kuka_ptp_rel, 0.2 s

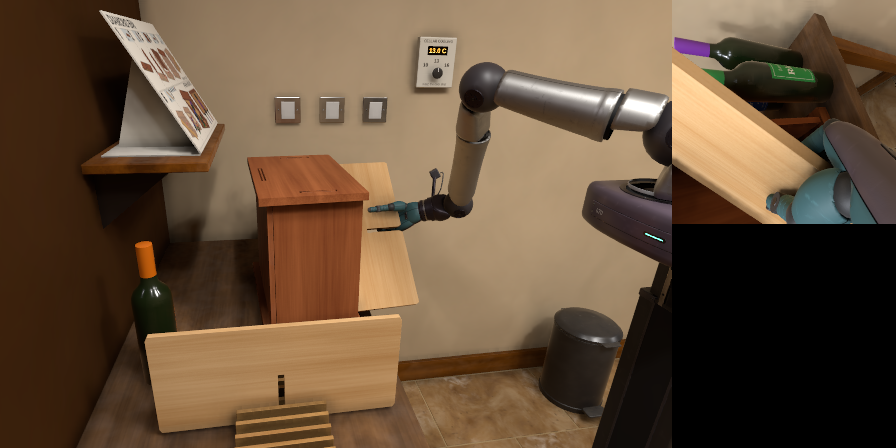R joints 47 81 -25 85 -33 -72 158, 458 -494 223, 99 7 10, 12 -75 -65, 4, tips 15 35 124, 22 54 126, 4 54 125, -12 52 121, -26 50 108. Torso joints 846. Base. Camera 756 611 631, -17 -92 -37, -99 17 2

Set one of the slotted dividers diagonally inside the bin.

PTP_REL {A1 -0.29, A2 -1.04, A3 2.72, A4 -0.85, A5 0.18, A6 3.66, A7 -1.04}
GRIP(0.0)
SET_torso({t1 -1.0})
